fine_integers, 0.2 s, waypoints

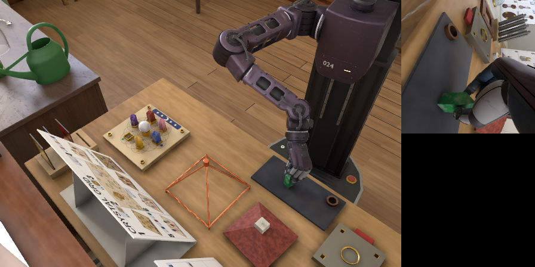R 486 40 49, 36 -19 -91, 48 88 0, 9, tips 13 22 104, 13 51 105, 5 37 62, -8 34 55, -18 33 50. Base. Camera 1073 186 881, -52 -42 -75, -59 81 -5
48610,4034,4910,6719,26483,-1379,944,1254,2204,10435,1294,5133,10532,518,3683,6184,-792,3389,5483,-1762,3259,4959,0,0,0

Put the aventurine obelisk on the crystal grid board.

48612,4029,4900,6718,26484,-1382,0,1454,3704,10035,1594,3733,10032,518,3678,5890,-792,3388,5193,-1759,3242,4777,3,0,-2
